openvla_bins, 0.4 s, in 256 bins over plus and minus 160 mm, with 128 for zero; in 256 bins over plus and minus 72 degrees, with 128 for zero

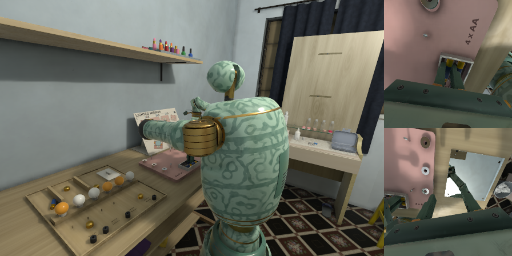R 23 38 1241, -5 96 27, 24 -25 94, 61. L -11 197 1059, -4 97 25, 81 18 -56, 13. Base. Camera 500, 5 -97 -26

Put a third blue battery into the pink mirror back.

128 128 128 128 128 128 141 128 125 127 128 128 128 65 128 128 128
